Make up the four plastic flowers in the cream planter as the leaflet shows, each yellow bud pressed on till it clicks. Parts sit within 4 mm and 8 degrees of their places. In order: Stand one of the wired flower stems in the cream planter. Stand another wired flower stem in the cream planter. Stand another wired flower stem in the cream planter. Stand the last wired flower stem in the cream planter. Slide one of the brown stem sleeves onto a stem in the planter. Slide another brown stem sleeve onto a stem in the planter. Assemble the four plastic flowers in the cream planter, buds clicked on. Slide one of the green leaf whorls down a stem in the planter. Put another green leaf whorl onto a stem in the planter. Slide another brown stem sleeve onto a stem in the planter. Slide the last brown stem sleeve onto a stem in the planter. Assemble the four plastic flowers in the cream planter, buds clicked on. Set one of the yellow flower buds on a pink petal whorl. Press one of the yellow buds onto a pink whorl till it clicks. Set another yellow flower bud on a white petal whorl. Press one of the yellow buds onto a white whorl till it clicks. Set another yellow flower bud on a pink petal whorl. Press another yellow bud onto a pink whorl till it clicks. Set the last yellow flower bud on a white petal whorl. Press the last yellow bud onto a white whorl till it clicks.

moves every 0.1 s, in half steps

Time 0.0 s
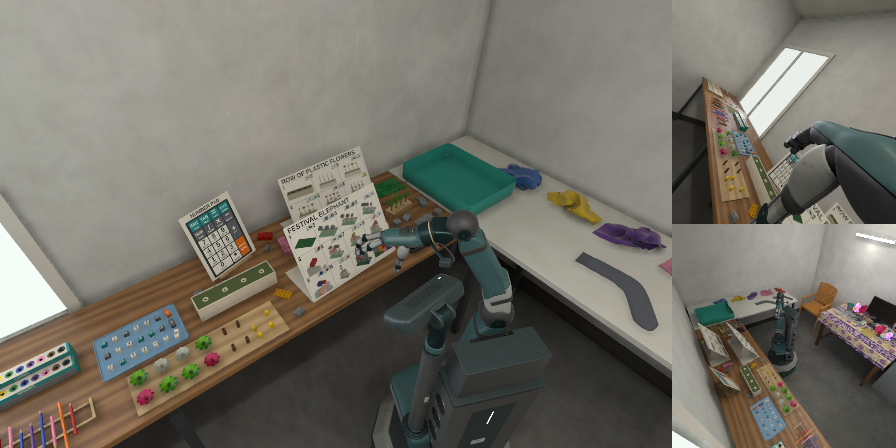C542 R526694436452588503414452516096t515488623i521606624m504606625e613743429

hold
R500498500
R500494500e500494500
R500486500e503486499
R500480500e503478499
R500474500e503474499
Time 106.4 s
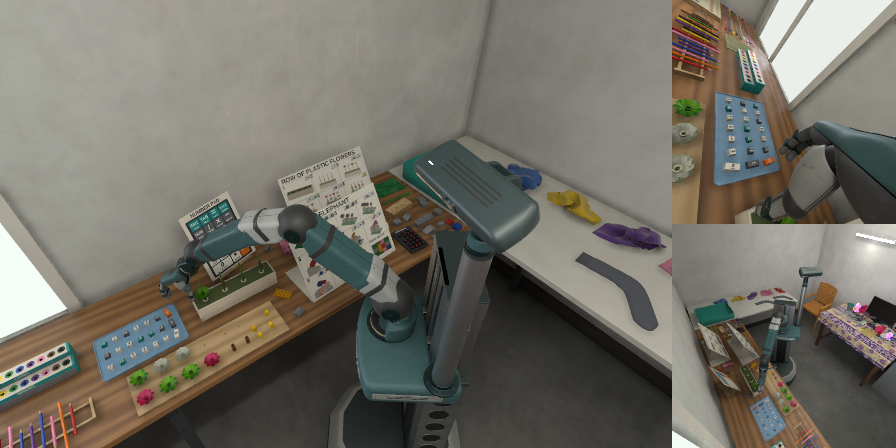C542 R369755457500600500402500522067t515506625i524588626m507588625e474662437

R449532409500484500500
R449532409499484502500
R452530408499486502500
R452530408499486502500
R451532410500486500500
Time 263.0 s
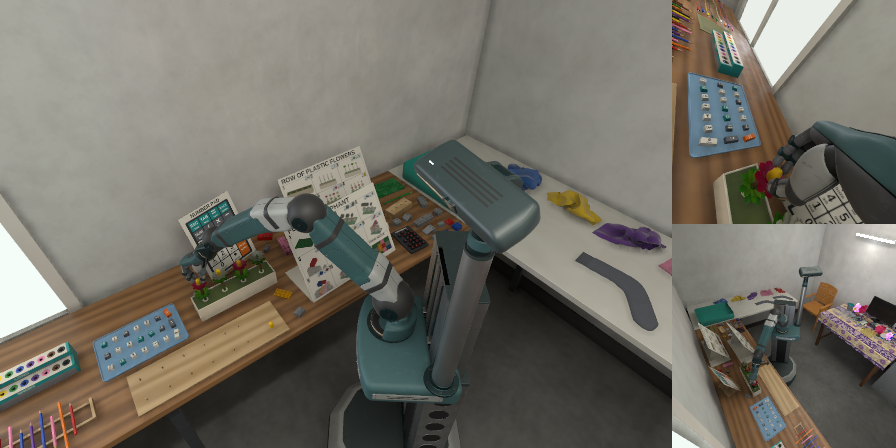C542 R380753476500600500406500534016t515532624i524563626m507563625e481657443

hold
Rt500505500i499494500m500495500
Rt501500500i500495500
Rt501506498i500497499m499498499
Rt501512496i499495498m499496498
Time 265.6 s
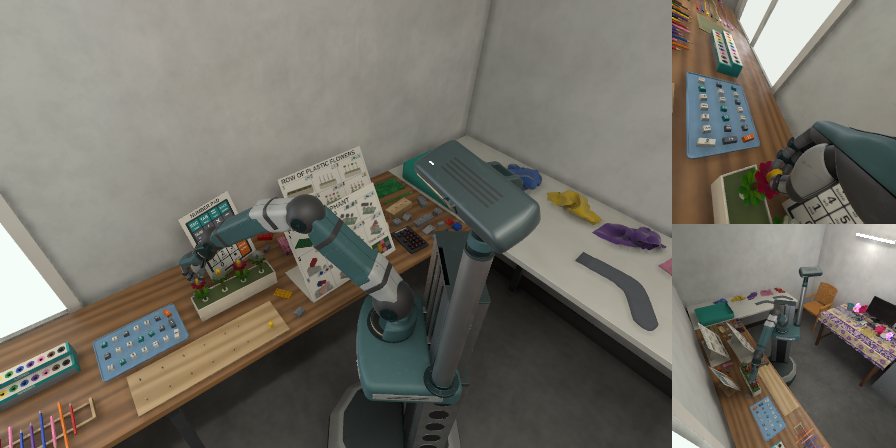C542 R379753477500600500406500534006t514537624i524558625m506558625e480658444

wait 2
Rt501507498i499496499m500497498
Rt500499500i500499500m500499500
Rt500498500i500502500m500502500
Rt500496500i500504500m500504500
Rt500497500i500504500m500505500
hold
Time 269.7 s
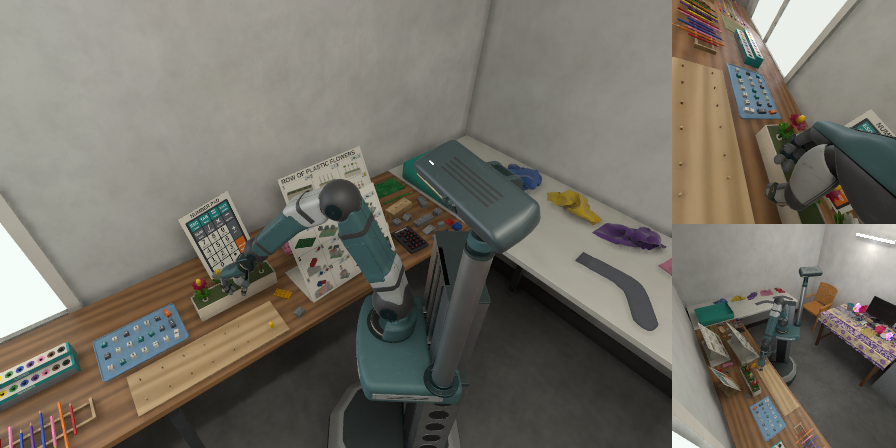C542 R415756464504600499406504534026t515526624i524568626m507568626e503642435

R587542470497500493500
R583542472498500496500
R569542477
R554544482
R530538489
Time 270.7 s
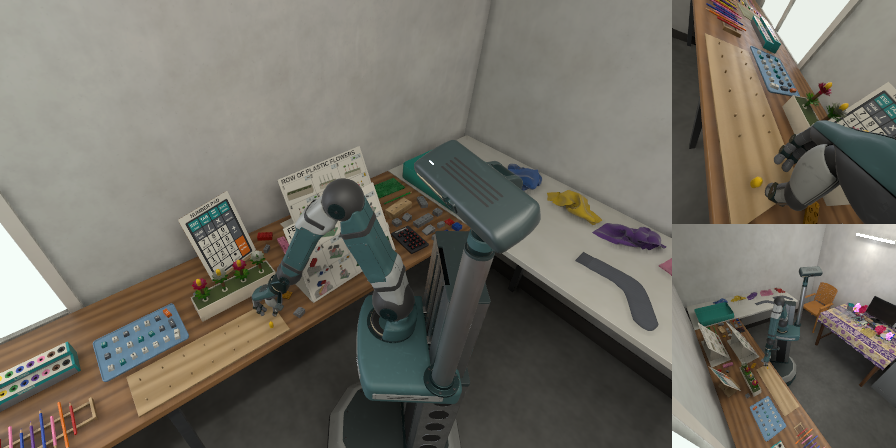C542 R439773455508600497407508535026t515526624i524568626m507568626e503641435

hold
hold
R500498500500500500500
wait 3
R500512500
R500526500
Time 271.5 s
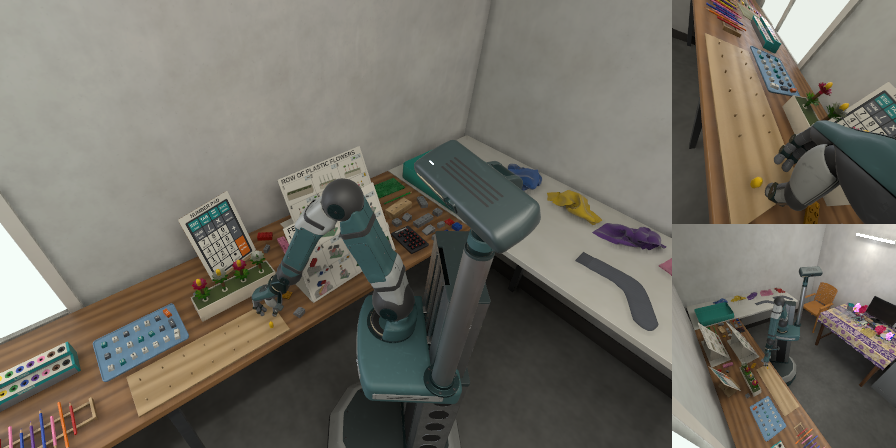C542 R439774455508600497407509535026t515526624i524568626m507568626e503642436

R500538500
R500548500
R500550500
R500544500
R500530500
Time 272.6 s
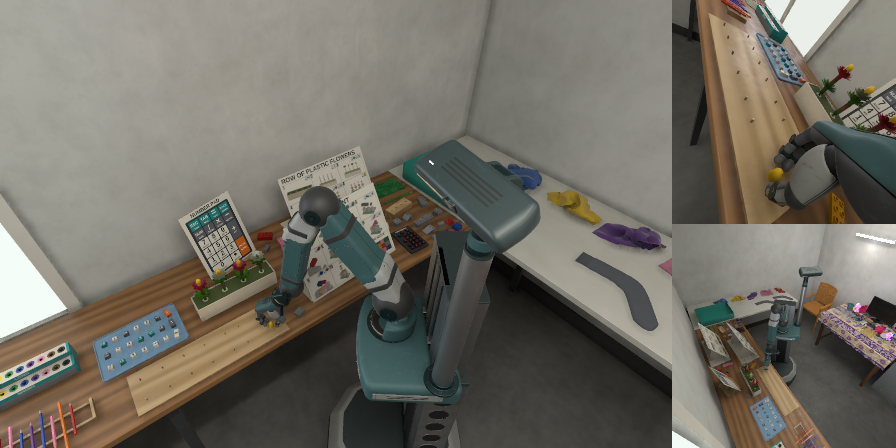C542 R439789455508600497407508535026t515526624i524567626m507567626e489650441

hold
Rt500505500i500493500m500494500
Rt500504500i500493499m500494499
Rt500504500i500493500m500494500
Rt500504500i500494500m500495500
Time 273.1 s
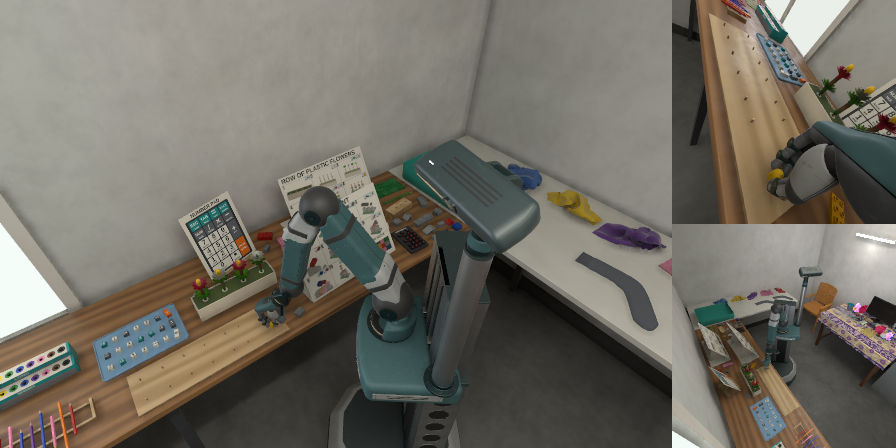C542 R439789455508600497407508535010t515532625i524557626m507558626e489650441

Rt500499500i499500500m500495500
Rt501504499i499497499m500499499
Rt501509497i499496498m500498498
hold
R500498500t501507498
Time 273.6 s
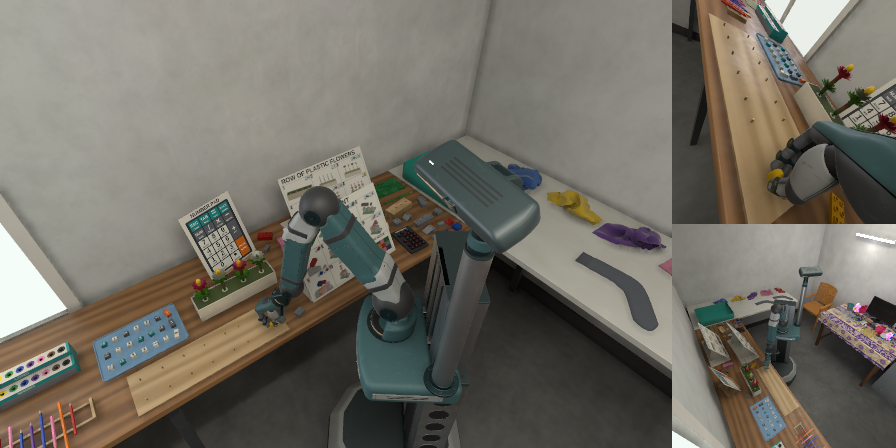C542 R439789455508600497407509535009t515533624i524556626m507557625e489650441

R500490500
R500478500
R501460503
R498446510500502500500
R493434531500508500500
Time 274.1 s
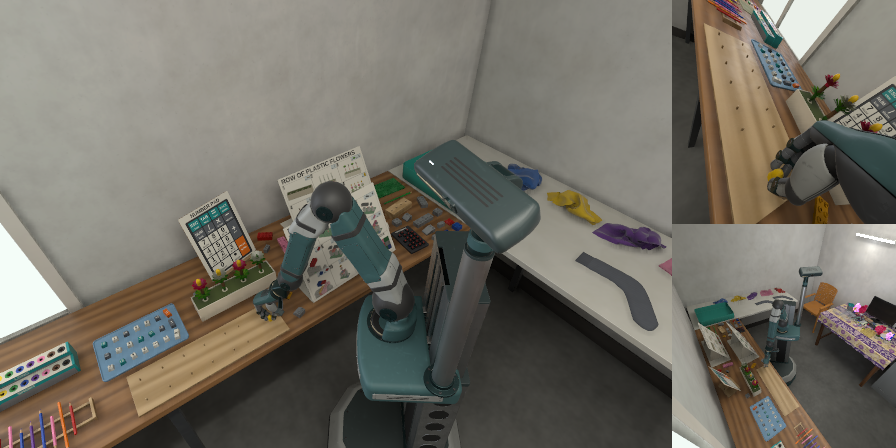C542 R439778457508600497407508536009t515533624i524556626m507557625e497645438

R487430554498512499500
R480430571500514500500
R477432579500516500500t501507498
R477432582500516500500i499495498
R478434584500514500500
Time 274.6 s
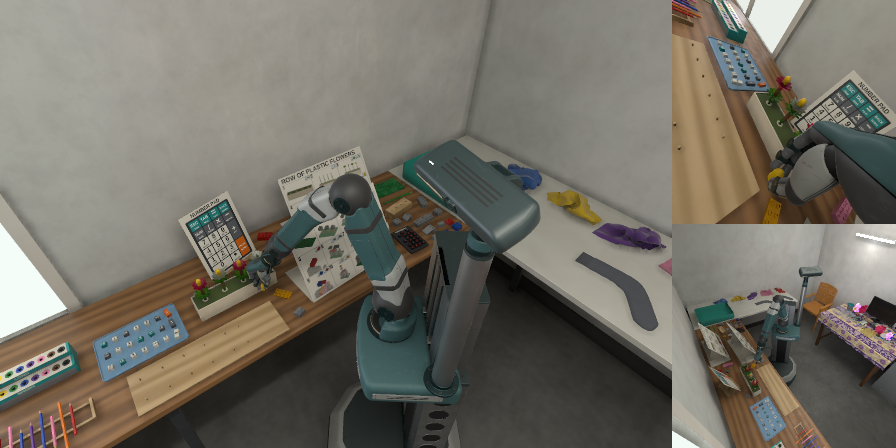C542 R433759476507600496413509549008t515533624i525556626m507557625e508640438

R478436587500514500500
R478438587500514500500
R477440586500512500500m499497499
R478442584500512500500t501507498
R482454578502510501500
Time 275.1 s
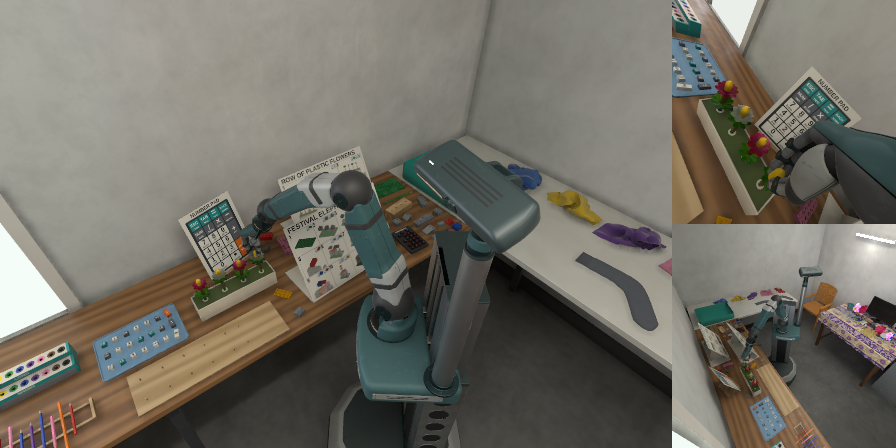C542 R427743499507600494420509559007t515534624i525555625m506556625e509641443

R485468567502508501500
R490494542
R496516519500502500500
R500516507
R501508503
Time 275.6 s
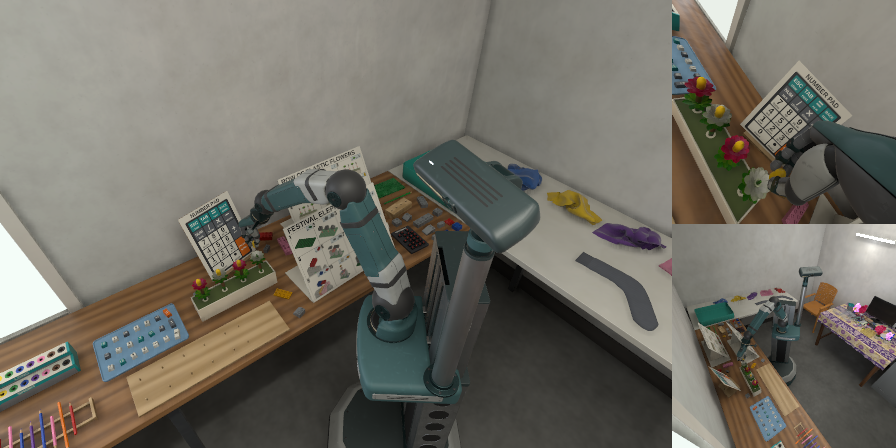C542 R425743507507600494422509562007t515534624i524555625m506557625e506643447

hold
hold
hold
Rt499507498i499497499
hold
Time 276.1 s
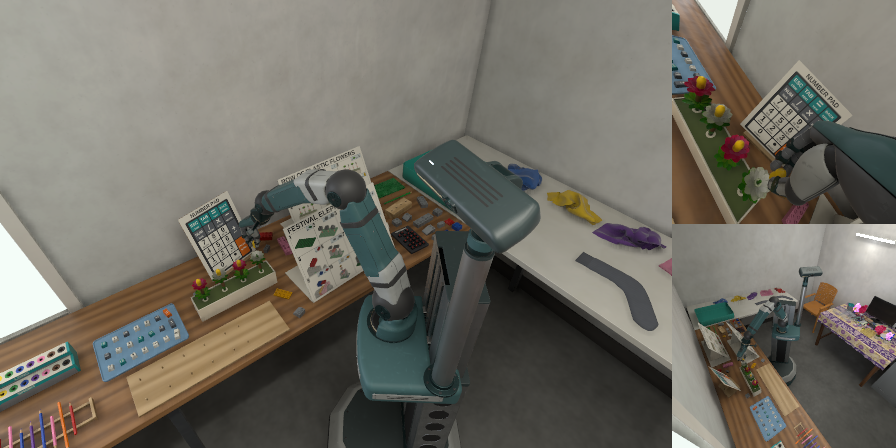C542 R425743507507600495422509562007t515534624i524555625m506557625e505643447

hold
R499512497
R499526494
R499534497
R501534498
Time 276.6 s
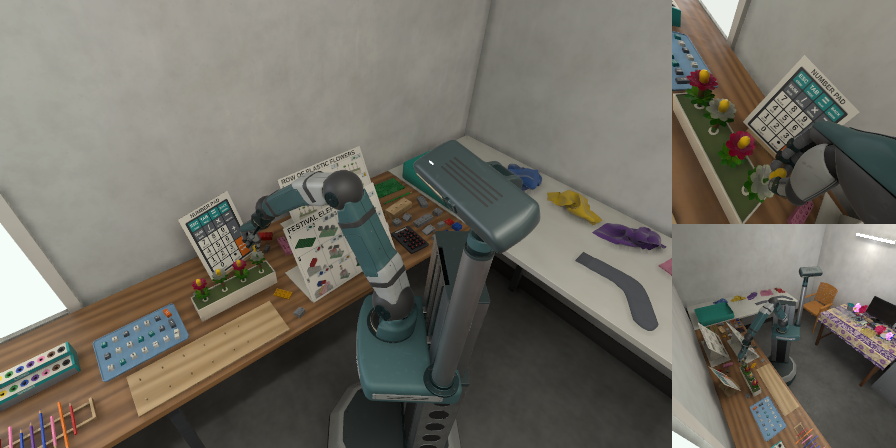C542 R425749506507600494422509562007t514534624i524555625m506557625e504644449

R500526500
R500518500
R500514500
R500512500
R500508500m500496498
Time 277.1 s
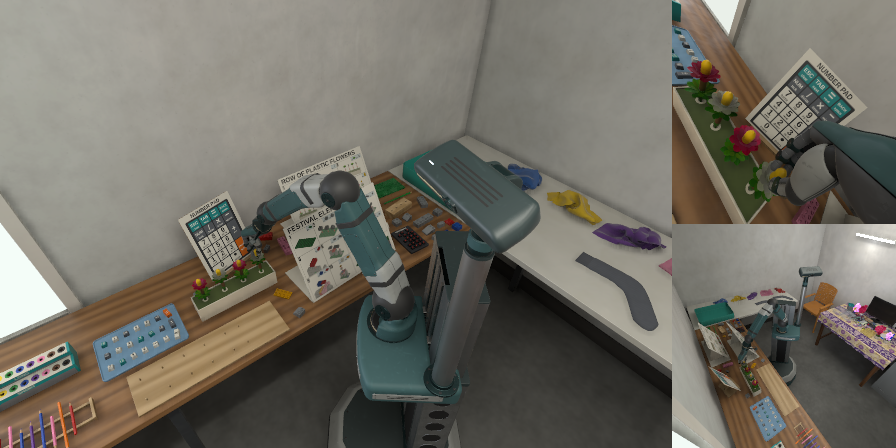C542 R425753506507600494422509562007t514534624i524555625m506557625e502646450

hold
hold
hold
Rt500503499i499499500m500498499
Rt501500500i500499500m500500501
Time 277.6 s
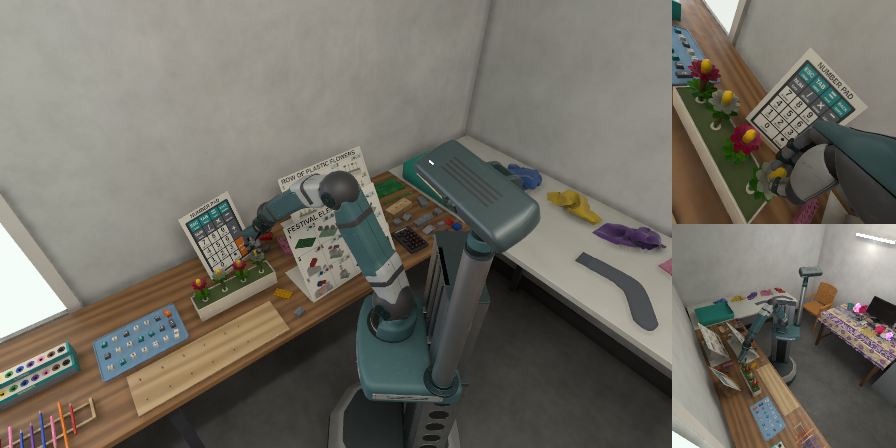C542 R425753506507600494422509562008t514534624i524556625m506557625e502646450

Rt500498500i500502500m500502500
Rt500497500i500503500m500504500
hold
Ri500502500
Rt500501500i500504500m500502500
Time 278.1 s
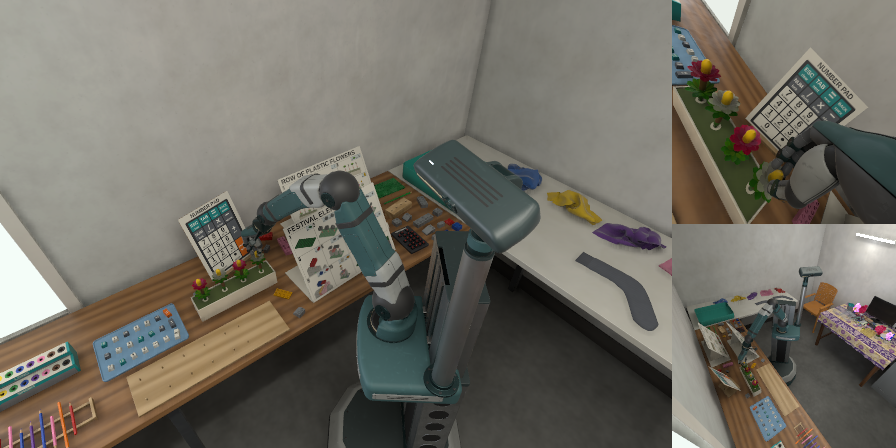C542 R425753506507600494422509562014t514531624i524558625m506561625e502646450

Rt501501500i500504500
R500500500503500502500
R501500498505500506500t501500500
R502500497506500509500
R501498498506500509500
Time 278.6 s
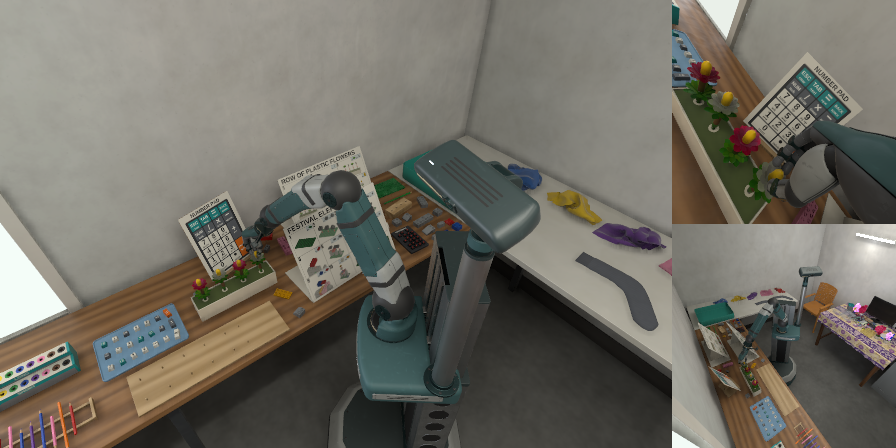C542 R425753506503600498422504562016t515532624i524562625m506562625e503645450

R501500498505500506500
hold
R500500500
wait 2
Rt500503501i500495500m500495500
hold
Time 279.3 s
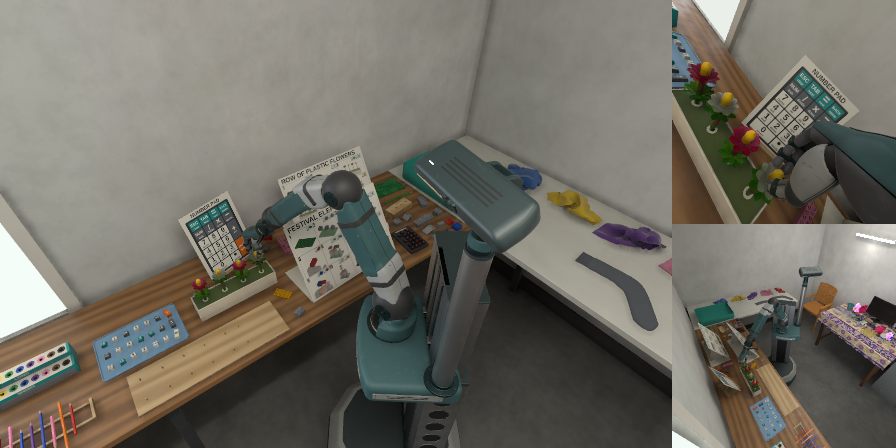C542 R425753506500600500422500562015t515532624i524561626m506561625e503645449

Rt500504500i499494500m500495500
Rt500501500i499494500m501500500
Ri500494500
Rt500504499i500498499m500497499
Rt501510497i499498498m499494498
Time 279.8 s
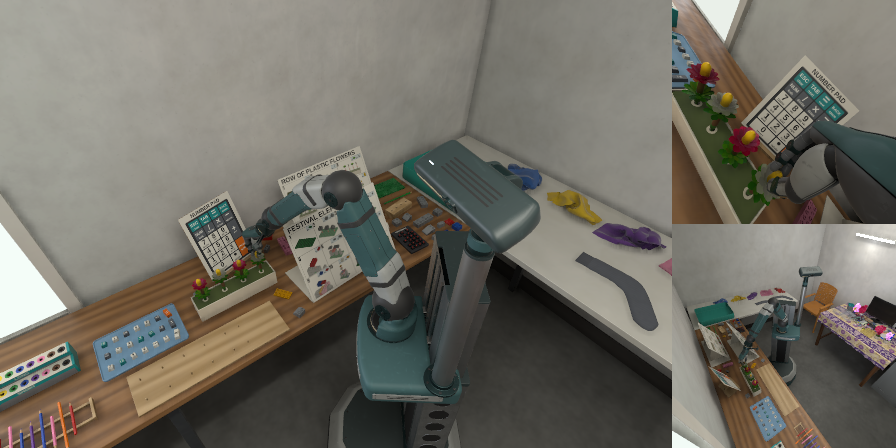C542 R425753506500600500422500562009t515533625i524554626m507559626e503645449

Rt501513496i499497498
Ri499496498
Rm500495498
R502500501
R504502505t501511497i499495499
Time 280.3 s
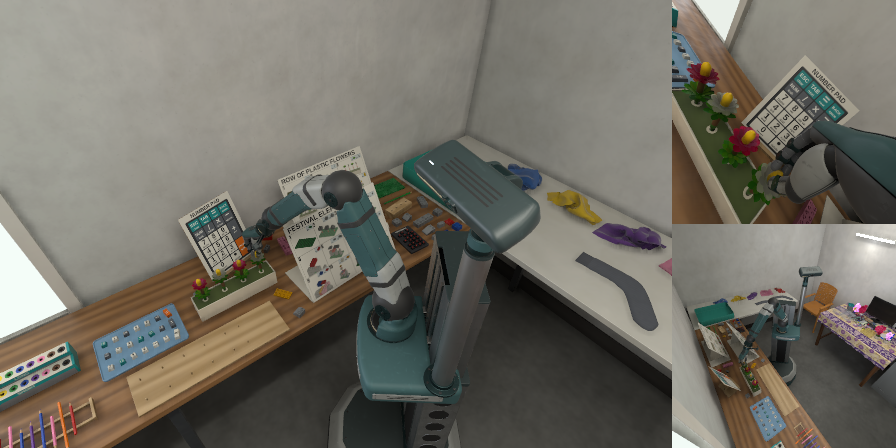C542 R425753506500600500422500562006t515535624i524555625m506558626e503645449

R505504506500502500500m500494497
R505508503502502501500t501512496
R503514502t501513496i498494498m500493497
R504524501502500501500t501515495i498494497
R503530499
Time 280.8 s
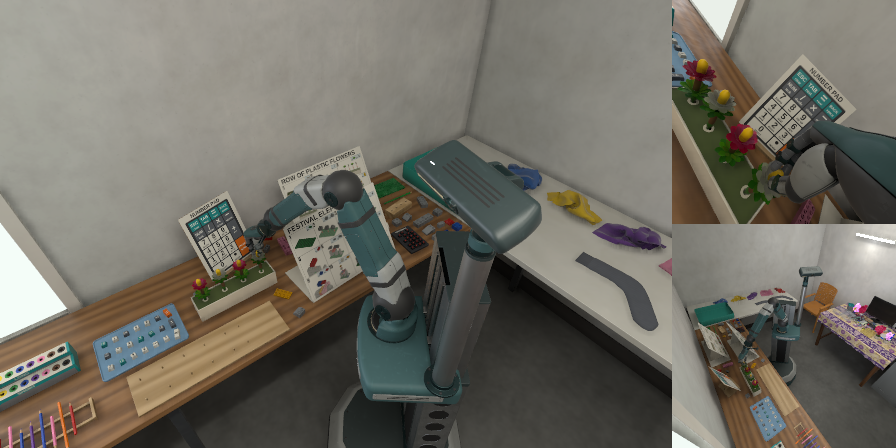C542 R426754507498600502422498563006t515535624i524555625m506558625e503645450

R504534498
R503536499
hold
hold
R503522499496500495500
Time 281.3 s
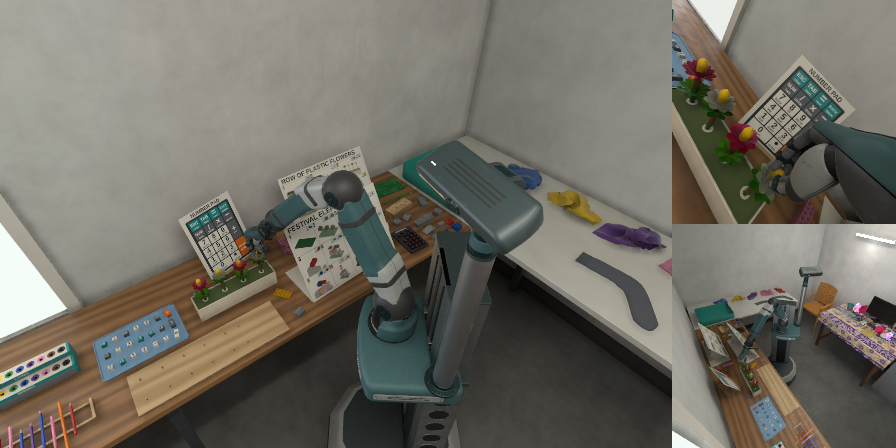C542 R426754507497600502422496563006t515536624i524554625m506558625e503645450

R502510501495500494500
R495502504
R492498504
Rm499492497
R499500502
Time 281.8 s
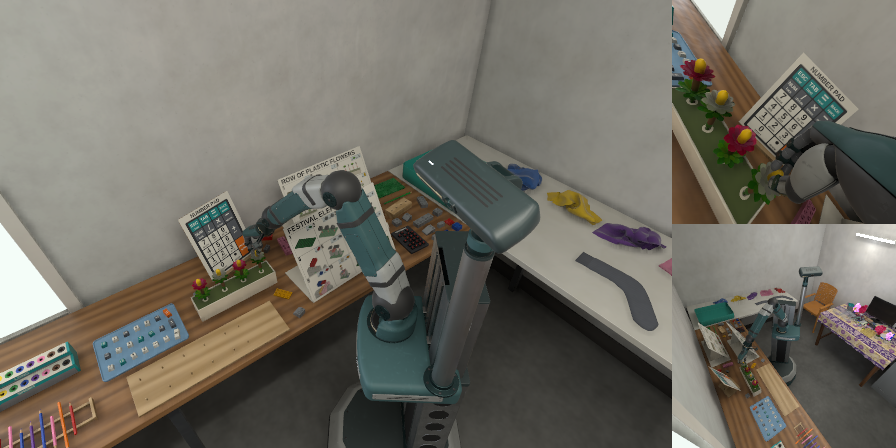C542 R425754508500600500422500563006t515536624i524555625m506558626e503645450

hold
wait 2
Rt501507498i499497499m500496498
Rt500499500i500499500m500499500
Rt500498500i500502500m500502500
Rt500496500i500504500m500504500
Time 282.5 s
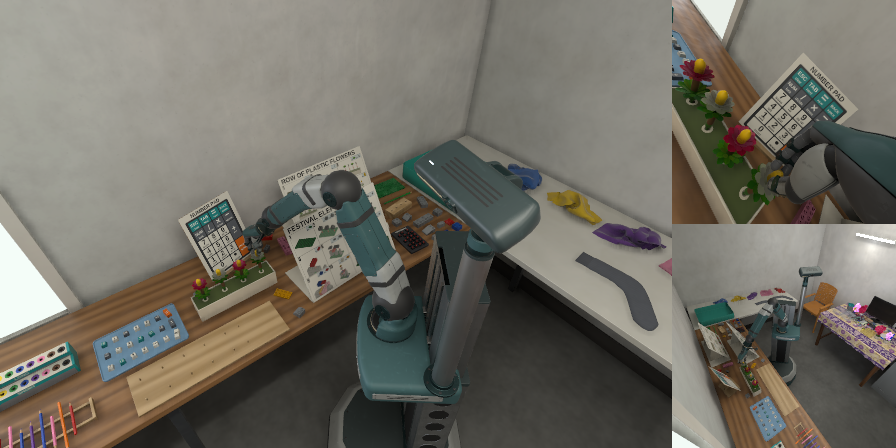C542 R425754508500600500422500563009t515534624i524556625m506559626e503645450

Ri500504500m500504500
Ri500503500
Rt500498500m500503500
hold
R501500498t500498500
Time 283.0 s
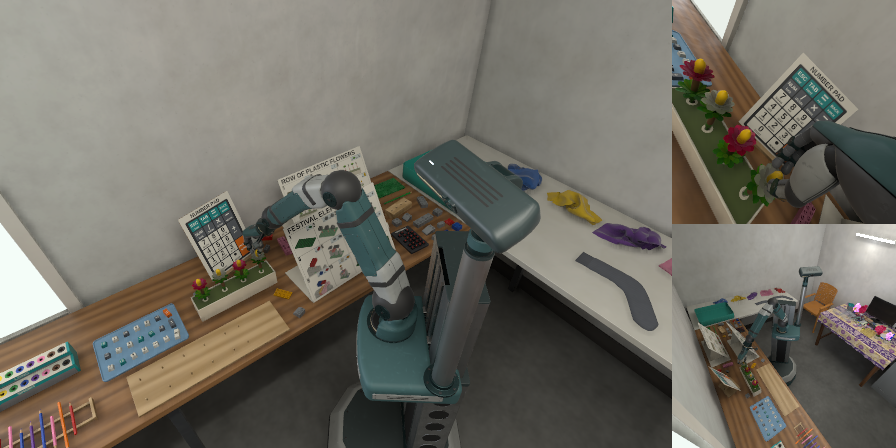C542 R425754508500600500422500563016t515531624i524560625m506563625e503645450

R504496498
R505496496
R508496496t500501500i500502500
R506498495m500499500
R505498496i500502500
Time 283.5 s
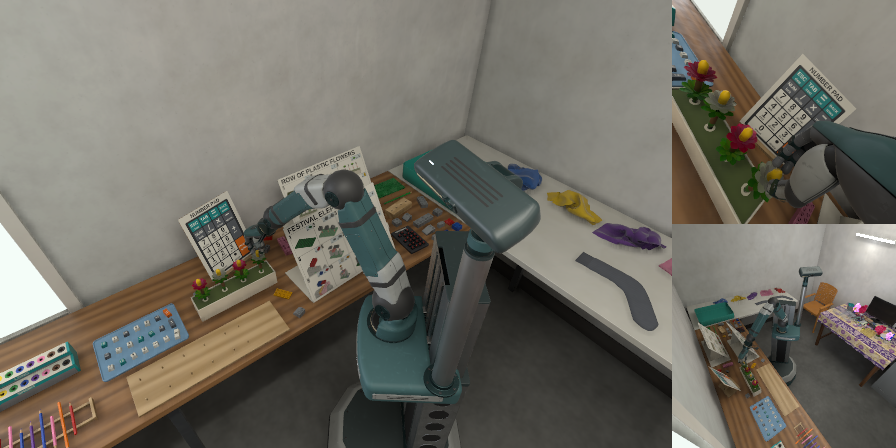C542 R426753507500600500422500563017t515531624i524562625m506564626e504644449

Rm501499500
hold
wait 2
R501500498
R504500498
hold
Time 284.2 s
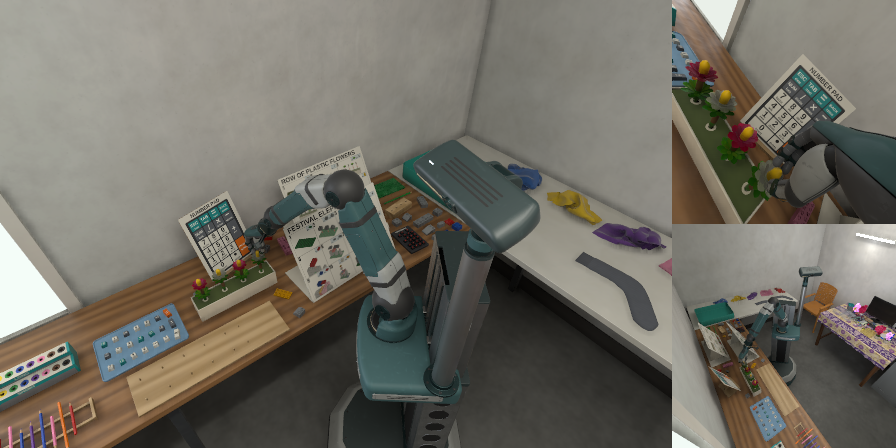C542 R427753507500600500422500563017t515531624i524562625m507563626e505644448

hold
hold
Rt500487500i500513500m500512500
R500496500t500482500i500518500m500517500
R500484500
R501470498t500492500
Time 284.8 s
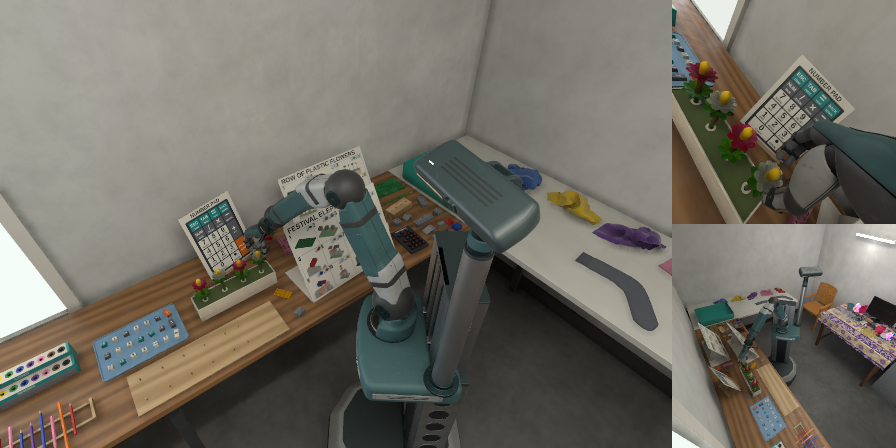C542 R427751507500600500422500563047t515516624i524578625m507578626e505644448

R507454493
R517442485
R537434472
R552432460
R550436459
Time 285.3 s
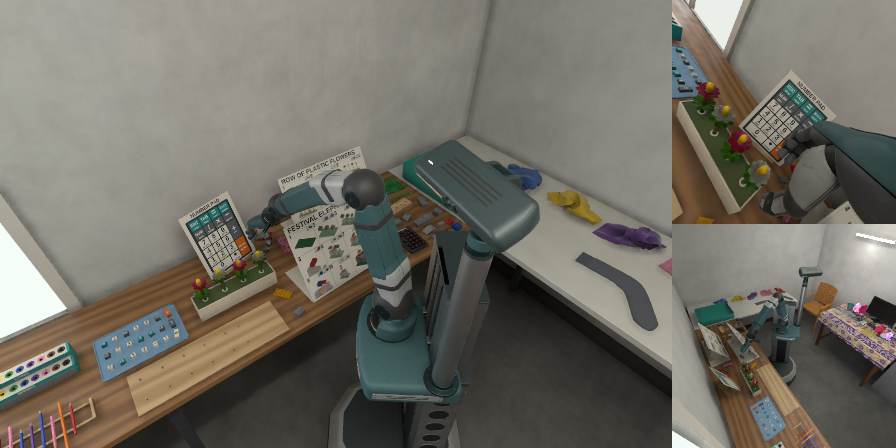C542 R434735501500600500422500563052t515513624i524580625m507580626e518637438

R544446465
R533462474
R521474483
R510486492
R505494496
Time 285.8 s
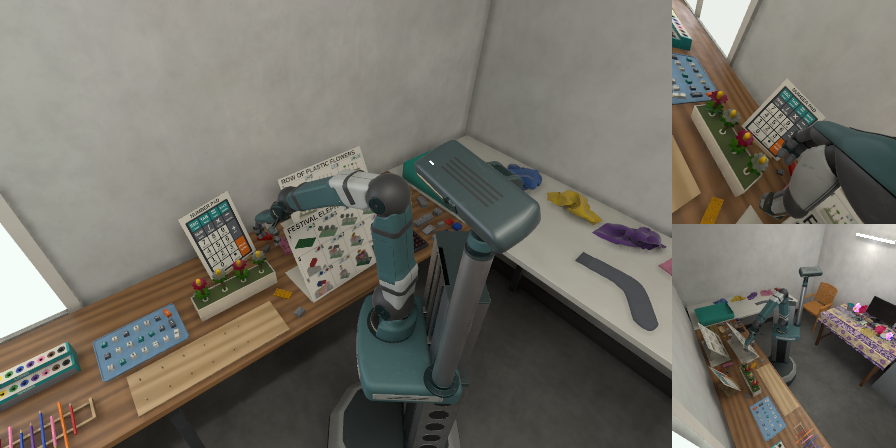C542 R442726494500600500422500563052t515513624i524580625m507580626e529634429

hold
hold
hold
hold
hold
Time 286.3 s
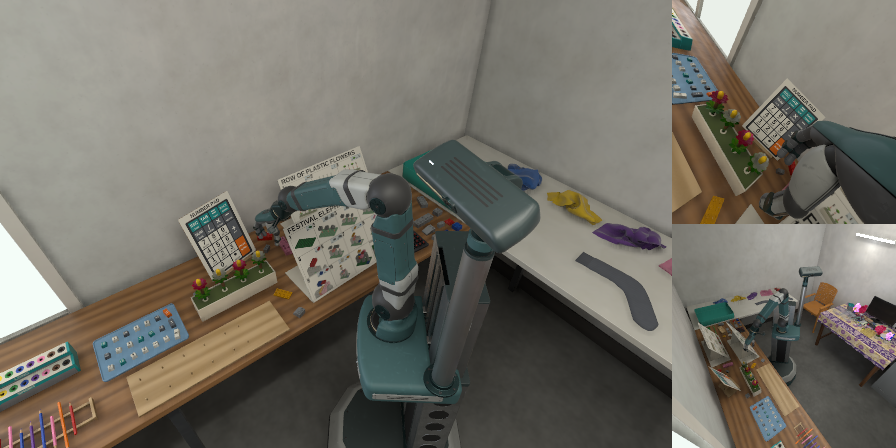C542 R442725494500600500422500563052t515513624i524580625m507580626e529634429

hold
hold
hold
hold
hold
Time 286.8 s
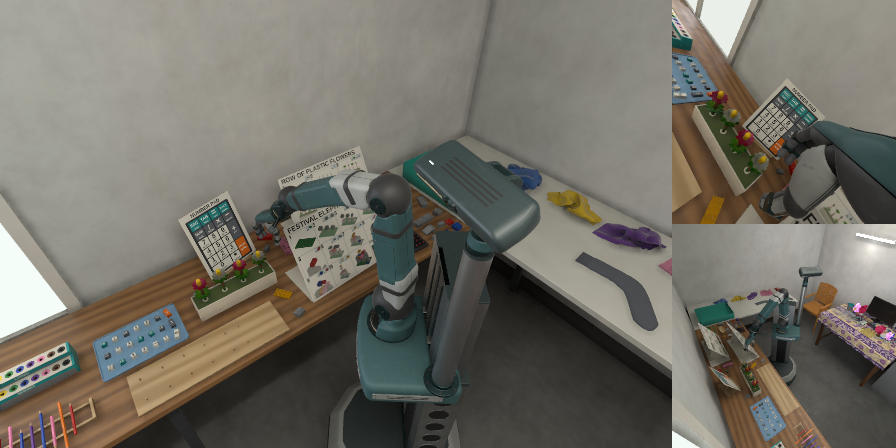C542 R442725494500600500422500563052t515513624i524580625m507580626e529634429

done
